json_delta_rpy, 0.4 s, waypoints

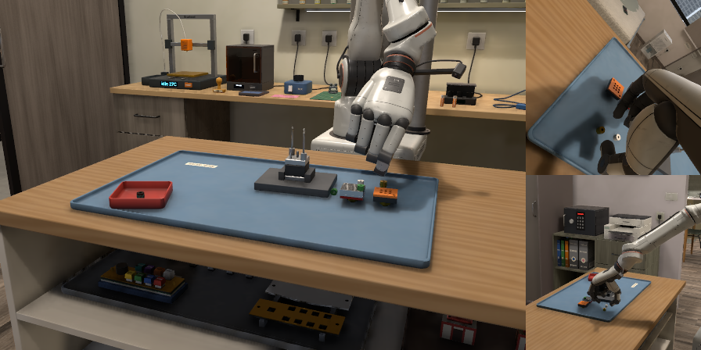R 598 178 36, 1 -17 -99, 100 9 -1, 27, tips 22 30 160, 24 94 157, 9 62 106, -14 57 94, -30 56 85. Base. Camera 1500 342 312, -87 -40 -30, -42 91 1

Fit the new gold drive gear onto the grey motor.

{"arm": {"position": {"x": -1.1, "y": 0.7, "z": -11.0}, "rotation": {"roll": 0.0, "pitch": -0.4, "yaw": 1.4}, "grip": 0.09, "thumb": {"thumb_x": 1.6, "thumb_y": 12.2, "thumb_z": -5.3}, "index": {"index_x": 1.0, "index_y": -5.0, "index_z": -1.0}, "middle": {"middle_x": -0.2, "middle_y": -0.2, "middle_z": -0.5}, "ring": {"ring_x": -0.1, "ring_y": -0.3, "ring_z": -0.5}, "little": {"little_x": 0.3, "little_y": 0.1, "little_z": 0.0}}, "base": {"forward": 0.0, "left": -0.1, "turn_left": 0.0}}
